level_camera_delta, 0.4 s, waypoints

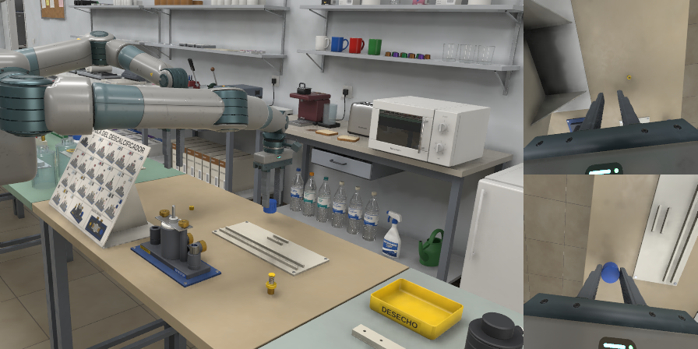R 56 525 1478, 1 100 0, -72 1 -70, 41. L -258 416 1489, 0 100 0, 74 0 67, 32. Base. Camera 590, 1 28 96, 100 -5 0

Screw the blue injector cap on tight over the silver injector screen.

R434441367500466502493 L548614557500500500500 B500500500
